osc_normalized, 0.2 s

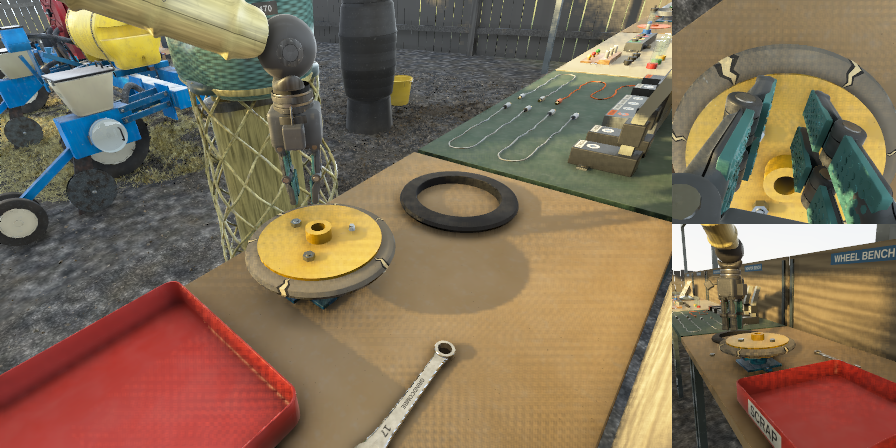R 618 -95 138, 0 0 -100, 44 90 0, 24. Base. Camera 1199 -282 462, -77 32 -55, 42 90 -7

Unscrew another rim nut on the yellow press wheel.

[0.062, -0.074, -0.007, -0.002, 0.000, -0.450, 0.56, 0.000, 0.000, 0.000]
